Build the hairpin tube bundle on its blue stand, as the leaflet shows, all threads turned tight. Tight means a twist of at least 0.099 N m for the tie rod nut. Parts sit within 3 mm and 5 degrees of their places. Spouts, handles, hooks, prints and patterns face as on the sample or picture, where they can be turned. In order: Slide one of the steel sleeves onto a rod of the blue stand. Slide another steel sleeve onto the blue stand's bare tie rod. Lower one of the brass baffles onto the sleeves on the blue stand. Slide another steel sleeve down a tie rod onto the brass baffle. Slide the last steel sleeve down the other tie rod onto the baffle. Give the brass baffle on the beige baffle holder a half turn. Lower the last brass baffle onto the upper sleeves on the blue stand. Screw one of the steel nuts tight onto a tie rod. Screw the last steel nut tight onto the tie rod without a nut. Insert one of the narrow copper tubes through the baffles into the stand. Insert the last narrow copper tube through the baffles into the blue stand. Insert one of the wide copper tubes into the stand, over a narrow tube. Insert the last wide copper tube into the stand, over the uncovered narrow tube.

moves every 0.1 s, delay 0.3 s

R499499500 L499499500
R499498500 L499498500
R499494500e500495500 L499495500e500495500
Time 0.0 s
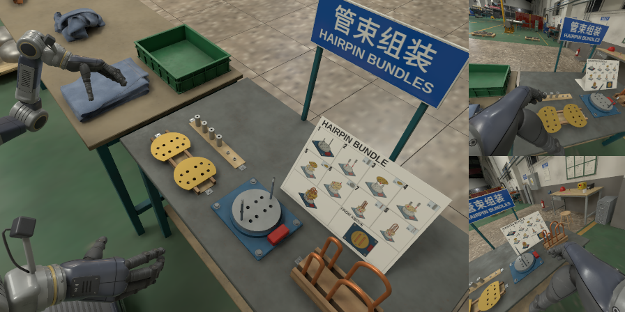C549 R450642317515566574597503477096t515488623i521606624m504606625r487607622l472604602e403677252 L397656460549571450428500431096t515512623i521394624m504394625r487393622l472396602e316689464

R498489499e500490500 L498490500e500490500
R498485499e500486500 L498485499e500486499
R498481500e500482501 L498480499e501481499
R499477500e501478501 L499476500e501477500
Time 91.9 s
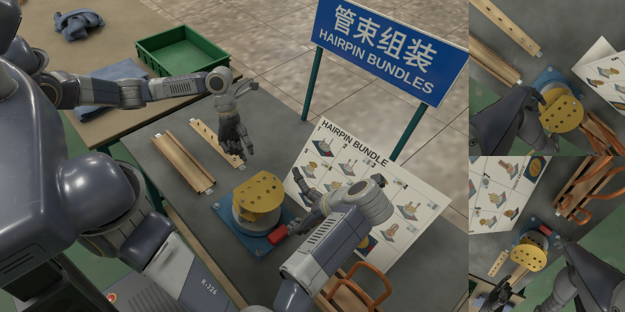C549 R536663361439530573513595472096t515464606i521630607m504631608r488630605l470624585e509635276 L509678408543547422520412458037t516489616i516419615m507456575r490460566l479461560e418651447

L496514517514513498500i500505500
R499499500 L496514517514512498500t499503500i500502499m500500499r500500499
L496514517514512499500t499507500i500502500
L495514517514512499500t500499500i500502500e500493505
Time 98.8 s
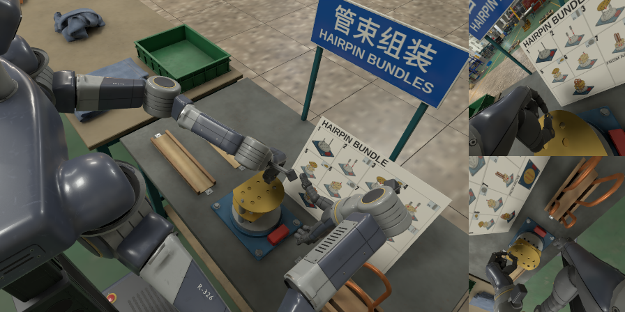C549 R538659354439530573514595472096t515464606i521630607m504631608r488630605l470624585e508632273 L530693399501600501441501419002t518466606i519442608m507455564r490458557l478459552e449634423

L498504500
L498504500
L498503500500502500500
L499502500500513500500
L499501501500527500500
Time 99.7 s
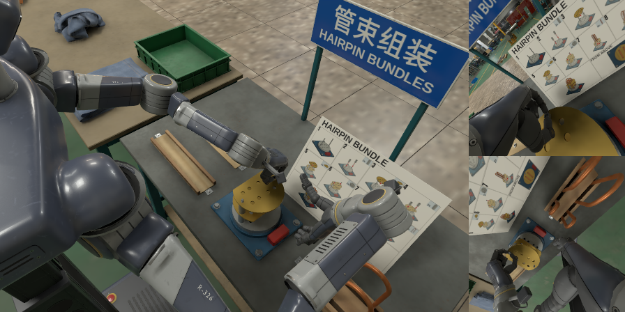C549 R538659354439530573514595472096t515464606i521630607m504631608r488630605l470624585e508632273 L530696399501600501420501439002t518466606i519442608m507455564r490458557l478459552e446636428

L499500500500540500500
L500500500500536500500t500497499i501505497
L500499500499532500500
L499499500499520499500
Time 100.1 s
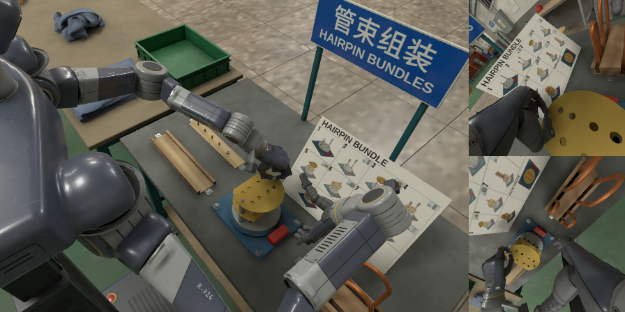C549 R538659354439530573514595472096t515464606i521630607m504631608r488630605l470624585e508632273 L531696399500600501400500503002t518465606i519442608m507455564r490458557l478459552e438635441

L498499500500508499500e501498500
L498500500
hold
hold
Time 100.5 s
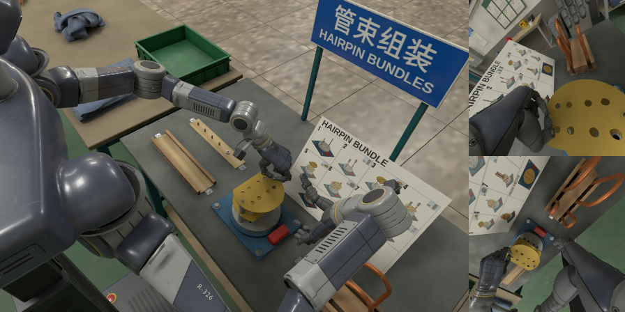C549 R538659354439530573514595472096t515464606i521630607m504631608r488630605l470624585e508632273 L531696399501600500408501540002t518466606i519442607m507455564r490458557l478459552e436635443

Lt500498500i500502499
Lt501500500i500501500
Lt500502500i500499500
Lt500503500i500497500
Lt500504500i500496499
Lt500503500i500496500
Lm500501503r500500502l500501502
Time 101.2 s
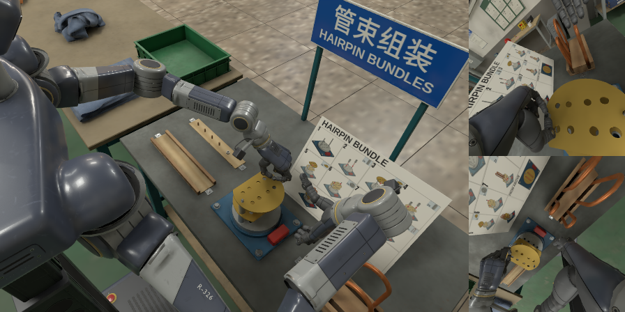C549 R538659354439530573514595472096t515464606i521630607m504631608r488630605l470624585e508632273 L531696399501600501409500541004t518467606i519441608m507455564r490458557l478459552e437634443

Li499498500m500500506l501502503
L499499503m500500506r501503504l500501502
L501499507500500501500t499500500i499499500m500500506r500502504l501502503
L497500508r500502504l501502503
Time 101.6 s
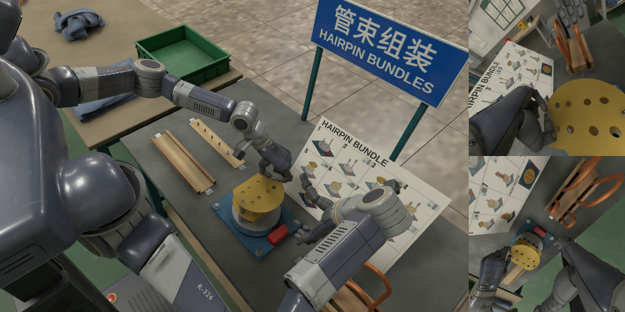C549 R538659354439530573514595472096t515464606i521630607m504631608r488630605l470624585e508632273 L531696399501600501409500541010t518471606i519437607m507456566r490458558l478459554e437634443

L488499504500498500500r500500502l501501503
L485499497500497500500m500500501r500500502
L490499487500498500500r500500502
L498500482500498500500r500500502l500499501
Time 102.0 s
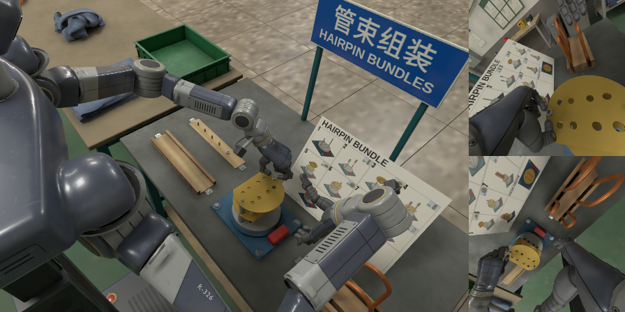C549 R538659354439530573514595472096t515464606i521630607m504631608r488630605l470624585e508632273 L530696402500600501408499540010t517471606i518436607m507456573r490460563l479462557e436634443

L507500485500498500500i501506498
L514499495500498500500
L514499506500498500500i500501500
L506500514500497499500i500499500
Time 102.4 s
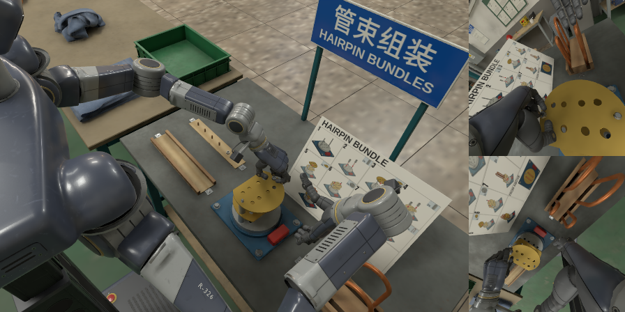C549 R538659354439530573514595472096t515464606i521630607m504631608r488630605l470624585e508632273 L529696397500600501407499536011t517471606i517435608m507456574r490460566l479461559e435634444

L497500519500497499500
L489500516500497500500t496496499e490499512
L483500504500498500500e489498513
L484499493500498500500t500499500
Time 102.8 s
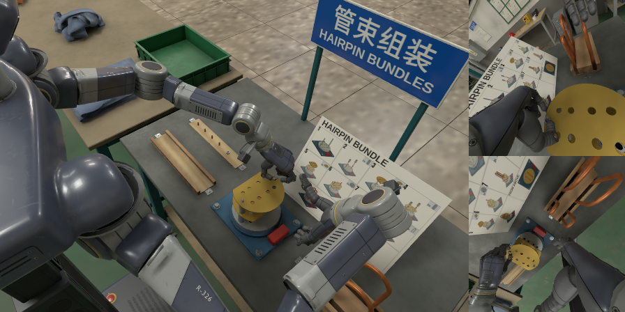C549 R538659354439530573514595472096t515464606i521630607m504631608r488630605l470624585e508632273 L533696399500600501406500533012t520473607i518436607m507456574r490460566l479461559e438634441

L490499485500497500500t501501500
L499499481500497500500
L509500485500498500500i501505499
L514499498500498500500
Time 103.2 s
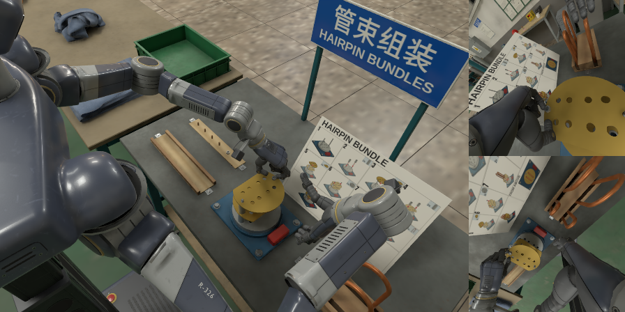C549 R539659355439530573514595472096t515464606i521630607m504631608r488630605l470624585e508632273 L528696401500600500404500529011t517470606i517432608m507456574r490460566l479461559e434634446

L513499509500498500500i500501500
L505500515500498500500
L495500519500497499500
L488500515500497499500t495497499e489500513
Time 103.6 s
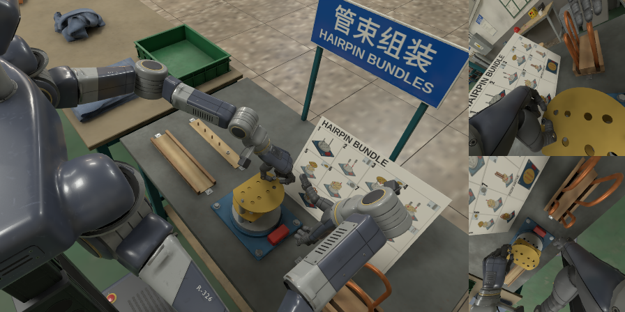C549 R538659354439530573514595472096t515464606i521630607m504631608r488630605l470624585e508632273 L532696397499600500403499525011t519472606i518436607m507456574r490460566l479461559e438633441

L482500503500498500500e490498512
L485499492500497500500t499499500
L492499484500497500500
L501499481500498500500t501500500
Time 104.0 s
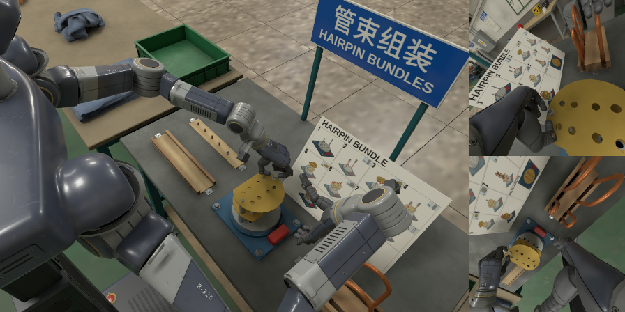C549 R538659355439530573514595472096t515464606i521630607m504631608r488630605l470624585e508632273 L530696402500600500402500522010t517471606i518436607m507456574r490460566l479461559e436634444

L510500485500499500500
L514499498500498500500
L512499510500497500500
L503499516500497500500
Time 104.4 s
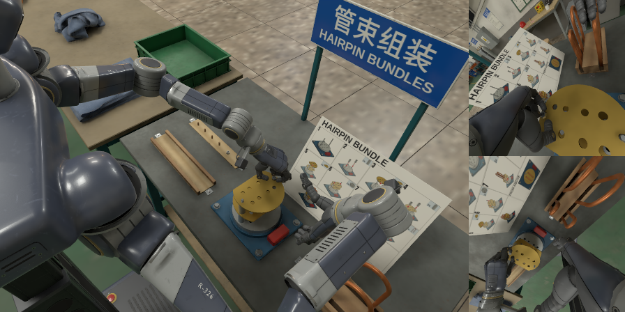C549 R538659354439530573514595472096t515464606i521630607m504631608r488630605l470624585e508632273 L529696397500600500402500517010t517470606i517435608m507456574r490460566l479461559e436633444

L493500519500497499500e493499510
L487501516500497499500t495497499
L483500502500498500500t497498499
L485499490500498500500t499500500
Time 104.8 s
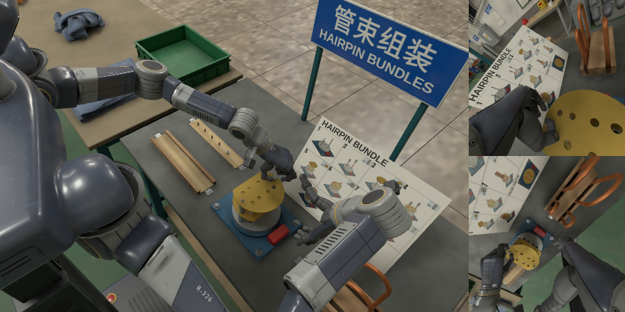C549 R538659354439530573514595472096t515464606i521630607m504631608r488630605l470624585e508632273 L532696399500600500401499514012t521473607i518436608m507456574r490460566l479461559e439633440

L493499483500498500500
L503500481500498500500
L511500487500498500500t501500500
L514498500500498500500
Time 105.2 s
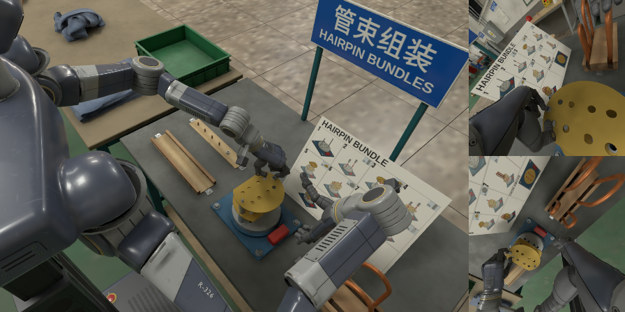C549 R539659355439531573514595472096t515464606i521630607m504631608r488630605l470624585e508632273 L528696401500600500400500509011t517470606i517432609m507456574r490460566l479461559e435633445

L511499512500498500500
L502500517500497500500
L492500519501497500500t497498499e493498510
L485500514501497500500e490498513
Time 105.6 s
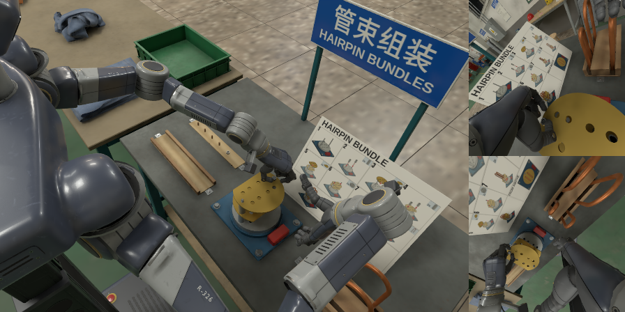C549 R538659354439530573514595472096t515464606i521630607m504631608r488630605l470624585e508632273 L533696397500600500400500506011t518471607i518436608m507456574r490460566l479461559e439633440

L482500500499497500500t497498499e492501509
L485500493t500499500
L492499494t501500500
hold
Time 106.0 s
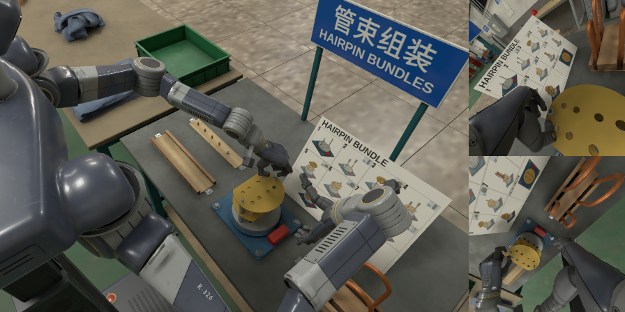C549 R538659355439530573514595472096t515464606i521630607m504631608r488630605l470624585e508632273 L529696402500600500400500502010t517471606i518436608m507456574r490460566l479461559e437633443

L496499496
hold
Li501504499
L499500492500500499500
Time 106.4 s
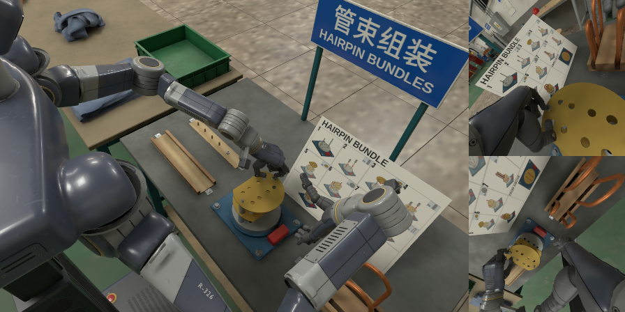C549 R539659354439530573514595472096t515464606i521630607m504631608r488630605l470624585e508632273 L527696402500600500400500500011t518470606i517433608m507456574r490460566l479461559e435633445

L501500484500499499500i501505498
L506500482500499500500i501506498
L512500489500499501500
L514498502501498500500
L510499512500497499500i500499500
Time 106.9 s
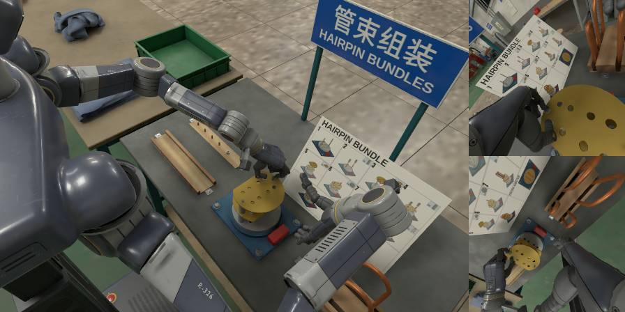C549 R538659355439530573514595472096t515464606i521630607m504631608r488630605l470624585e508632273 L528696399500600500400500499012t518471606i517432609m507456574r490460566l479461559e436634443

L501500517500497499500i500497501
L490500518501497500500e491499511
L484500514501497500500t495498500e490499513
L483500499499498500500t496499500e492502508
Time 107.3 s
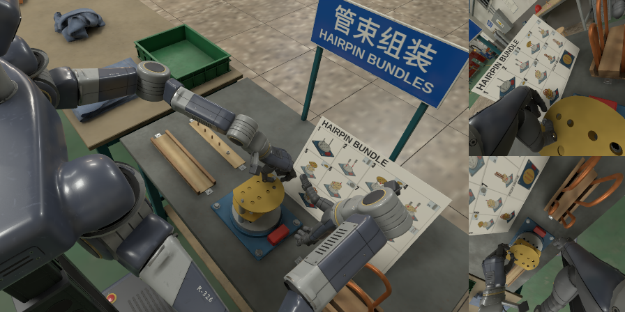C549 R538659354439530573514595472096t515464606i521630607m504631608r488630605l470624585e508632273 L533696398500600500400500496010t520472606i518438607m507456574r490460566l479461559e440633439

L487500488500498500500t499500500e500502499
L497499483500497500500
L506499482500498500500i500503499
L513500490500498500500
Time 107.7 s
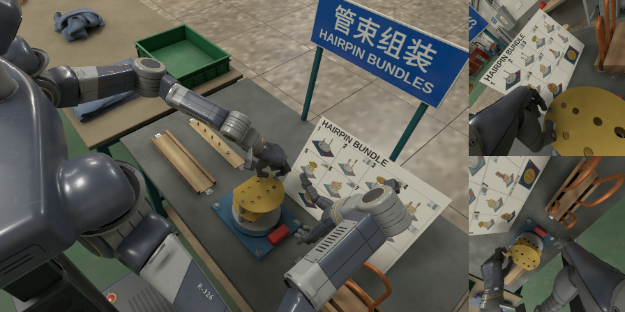C549 R538659355439531573514595472096t515464606i521630607m504631608r488630605l470624585e508632273 L528696402500600500400500492010t517471607i518435608m507456574r490460566l479461559e436634443

L514499504500498500500
L509499515500498500500
L499499517500497499500
L489499517501497499500
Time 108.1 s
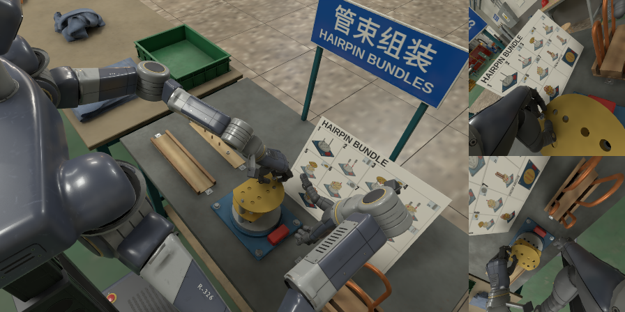C549 R538659354439530573514595472096t515464606i521630607m504631608r488630605l470624585e508632273 L531696396500600500401500488010t517471606i518435608m507456574r490460566l479461559e440634439

L484500510500497500500t497497499e491501511
L483500496500497500500t499498499e495500506
L489499486500497500500e502500498
L498499482500498500500
